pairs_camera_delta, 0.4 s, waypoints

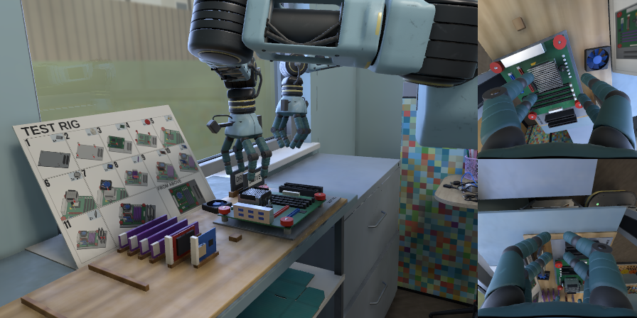R 149 -46 1121, -3 99 11, 81 8 -58, 17, tips 19 -17 131, 19 16 132, -19 17 131, -19 -17 131. L 16 27 889, 6 98 21, -58 -13 80, 68, tips 18 42 131, 19 -42 131, -19 -41 130, -19 42 131. Base. Camera 342, -5 -97 -22

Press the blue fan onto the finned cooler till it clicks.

R: position x=+0 y=+0 z=+1 rotation rx=+0.1 ry=+0.0 rz=-0.1 grip=-1 thumb thumb_x=+0 thumb_y=+1 thumb_z=+1 index index_x=+0 index_y=+0 index_z=-1 middle middle_x=+0 middle_y=+0 middle_z=+0 ring ring_x=+0 ring_y=+0 ring_z=+0 | L: position x=-42 y=-7 z=+35 rotation rx=+2.7 ry=+43.1 rz=+9.7 grip=+1 thumb thumb_x=+0 thumb_y=+0 thumb_z=+0 index index_x=+0 index_y=+0 index_z=+0 middle middle_x=+0 middle_y=+0 middle_z=+0 ring ring_x=+0 ring_y=+1 ring_z=+0 | base forward=+0 left=+0 turn_left=+0.0
